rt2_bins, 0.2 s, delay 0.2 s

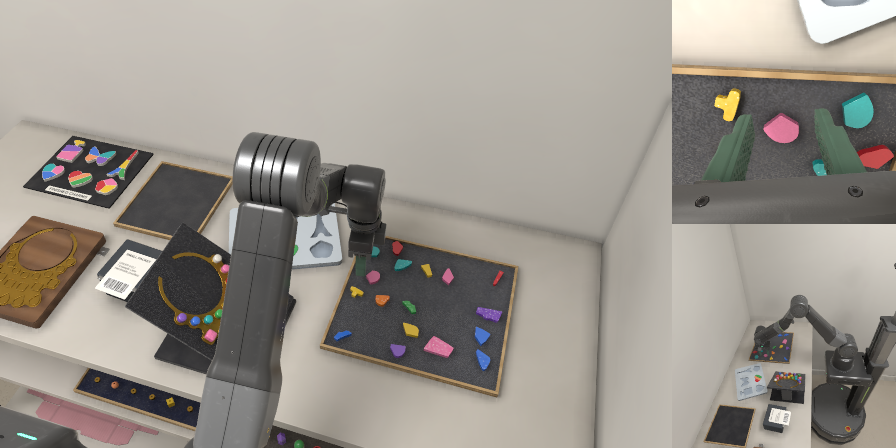R 644 -41 60, 0 1 -100, 99 12 0, 47. Base. Camera -178 -249 1084, 65 21 -73, 29 -96 -2

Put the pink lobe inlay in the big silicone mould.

0 128 125 127 128 128 126 146 128 128 128
